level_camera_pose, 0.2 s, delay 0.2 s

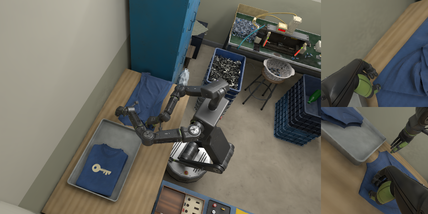R 69 1673 852, 0 100 0, -98 0 20, 20, tips 15 30 124, 21 65 125, 4 64 125, -13 60 122, -28 62 109. L -178 1638 943, 0 100 0, 80 0 -60, 23, tips 15 -28 124, 21 -66 126, 4 -66 125, -13 -64 121, -28 -64 110. Base. Camera 2490, 8 84 53, 100 -9 0
R517918463500600500402500520020t500500500i500500500m500500500r500500500l500500500 L455910486500600500580500440023t500500500i500500500m500500500r500500500l500500500 B500500500

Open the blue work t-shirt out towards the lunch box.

R517919463500600500402500519021 L463908491509599494583489445078t500527500i500473500m500472500r500472500l500470498
